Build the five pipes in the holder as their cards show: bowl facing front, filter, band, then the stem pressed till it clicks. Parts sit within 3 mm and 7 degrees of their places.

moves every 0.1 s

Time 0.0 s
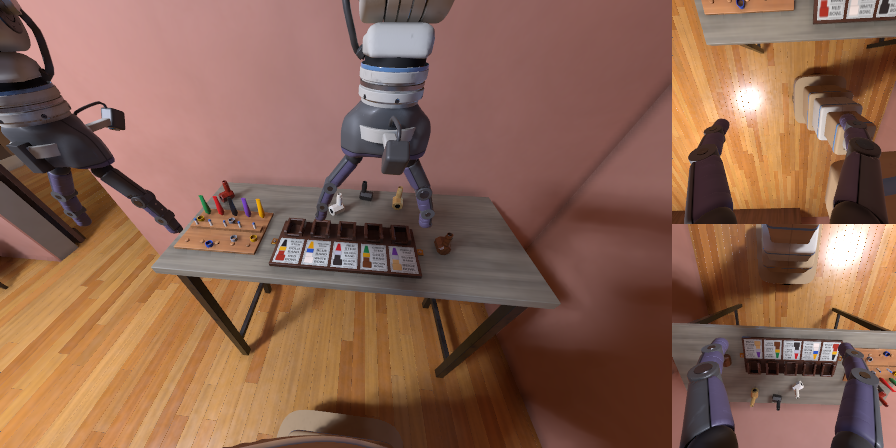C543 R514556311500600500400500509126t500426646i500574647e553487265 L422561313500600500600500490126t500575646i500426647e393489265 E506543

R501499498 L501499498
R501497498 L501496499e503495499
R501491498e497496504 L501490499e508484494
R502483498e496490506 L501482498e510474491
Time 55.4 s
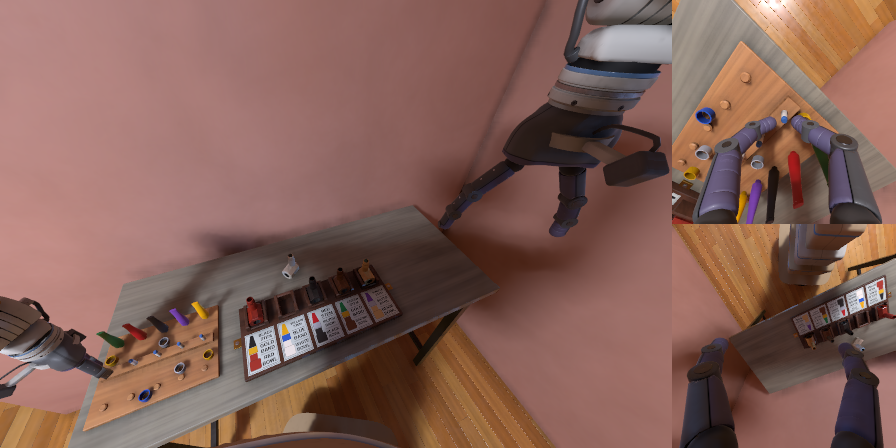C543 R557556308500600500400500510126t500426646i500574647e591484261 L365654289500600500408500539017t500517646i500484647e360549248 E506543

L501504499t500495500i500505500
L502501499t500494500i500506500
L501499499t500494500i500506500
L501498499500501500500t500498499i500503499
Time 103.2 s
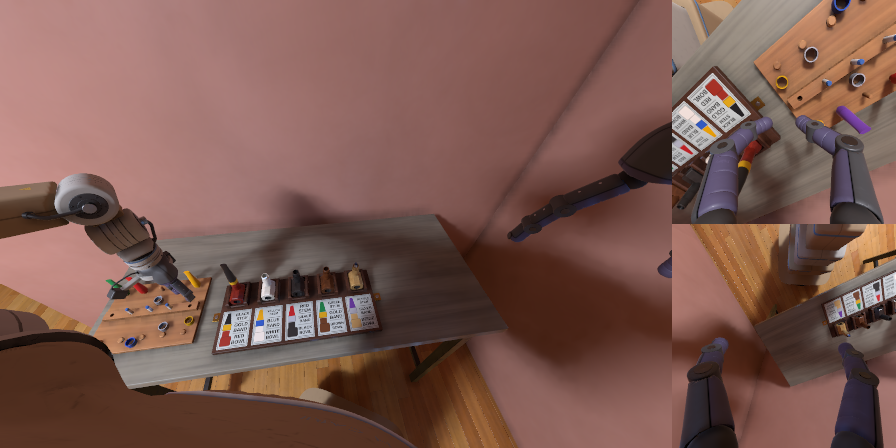C545 R575555292500600500406500534126t500426646i500574647e596483238 L399640320501600500410501543027t500522646i500479647e369547284 E520545

L455520500501495501500
L458518500501496501500
L468513500501497501500
L480508500501497501500
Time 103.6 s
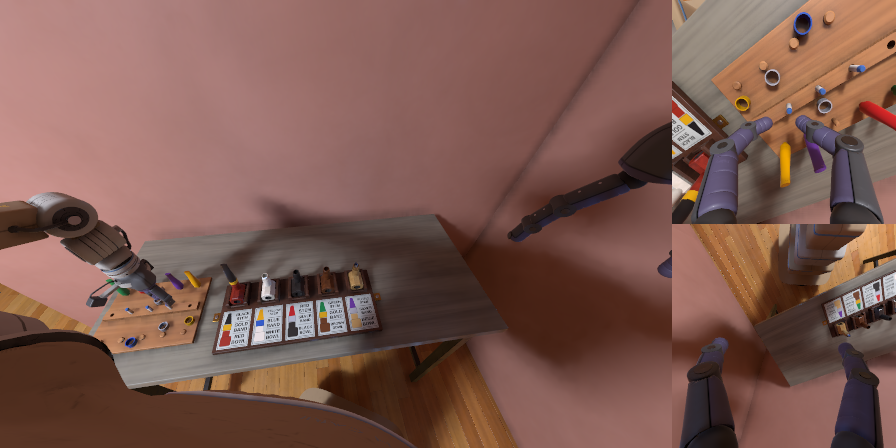C545 R575555292500600500406500534126t500426646i500574647e596483238 L383648320500600500408501538027t500522646i500479647e367548278 E520545

L491503499
hold
L501498499
L501498499500500500500
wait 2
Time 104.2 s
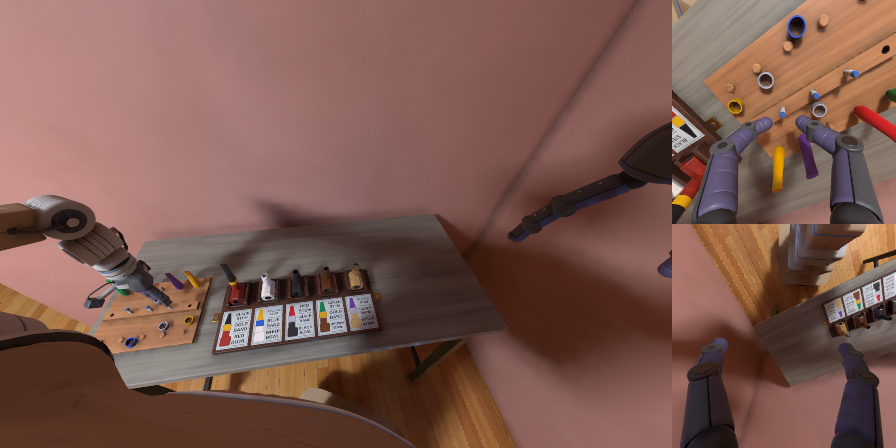C545 R575555292500600500406500534126t500426646i500574647e596483238 L381648321500600500407500537027t500522646i500479647e367548278 E520545

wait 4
L501498499
L502498499
L503498499
L502498499
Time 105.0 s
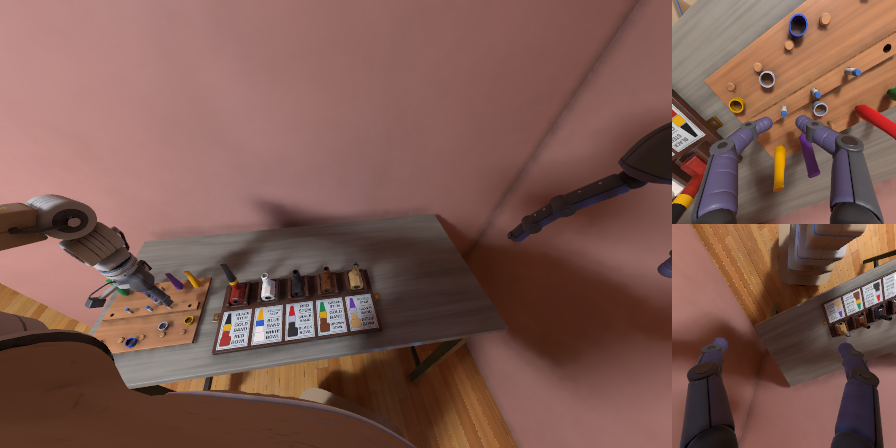C545 R575555292500600500406500534126t500426646i500574647e596483238 L382648321500600500407500537027t500522646i500479647e367548278 E520545

hold
hold
L500503499t500495500i500505500
L500509499
L501512499t500495500i500505500
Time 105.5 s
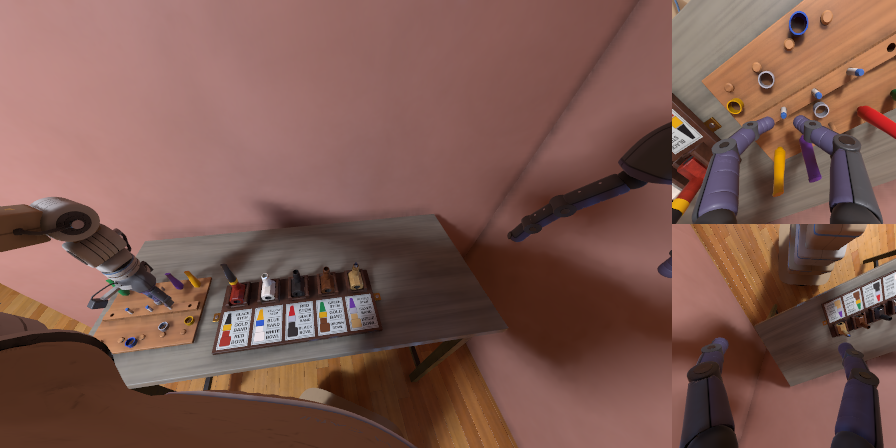C545 R575555292500600500406500534126t500426646i500574647e596483238 L382650321500600500407500537020t500518646i500482647e367548280 E520545

L501512499t500495500i500505500
L501508498t500495500i500505500
L500504498t500495500i500505500
L500501498t500495500i500506500
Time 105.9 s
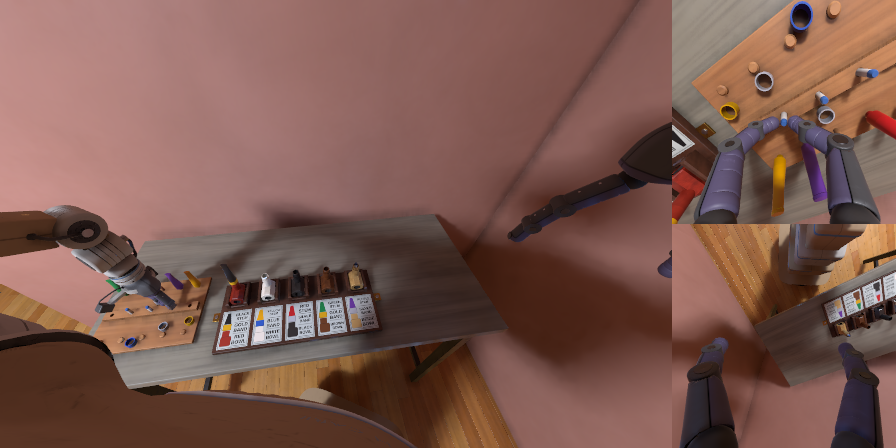C545 R575555292500600500406500534126t500426646i500574647e596483238 L382655321500600500407500537008t500512646i500487647e368548282 E520545

L501499499500501500500t500495500i500506500
Lt500499499i500503498
L501497499500501500500t500496497i500508496
L500493499t500492496i500512494
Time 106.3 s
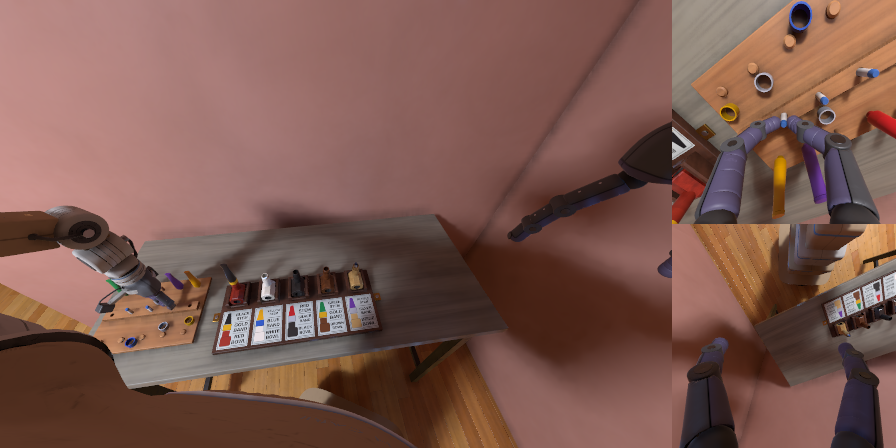C545 R575555292500600500406500534126t500426646i500574647e596483238 L382655321500600500407500538006t500511646i500489647e368548283 E520545

L500488499t500491496i500512494
L500484498i500512495
L503481498
L513479498
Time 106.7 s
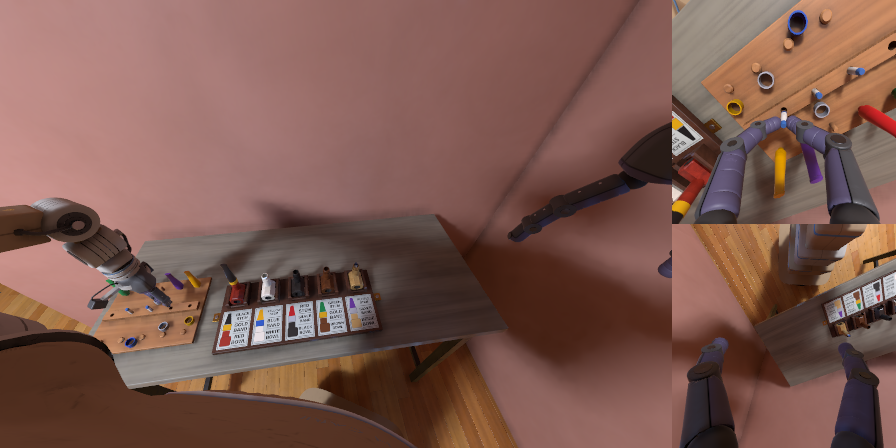C545 R575555292500600500406500534126t500426646i500574647e596483238 L382649321500600500408500538004t500510645i500490646e367548279 E520545

L525478497
L539480497
L549484497
L552485497
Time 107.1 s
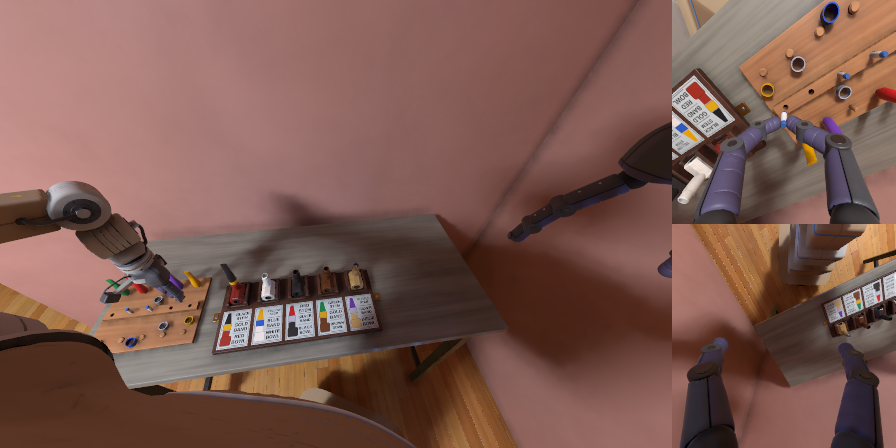C545 R575555292500600500406500534126t500426646i500574647e596483238 L397641320500600500408500538004t500510645i500490646e369547283 E520545

L553485498
L553485500
L553485501
L554484503
